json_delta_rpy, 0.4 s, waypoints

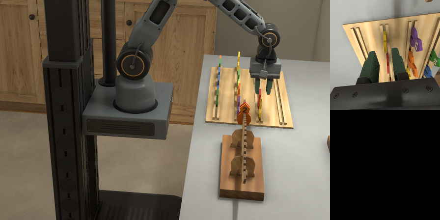R 494 -2 126, 0 0 -100, -100 -4 0, 27. Base. Camera 299 -1675 888, -7 89 -46, 100 9 2

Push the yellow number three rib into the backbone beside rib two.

{"arm": {"position": {"x": 2.5, "y": 8.3, "z": -4.5}, "rotation": {"roll": 0.1, "pitch": -0.1, "yaw": -4.1}}}
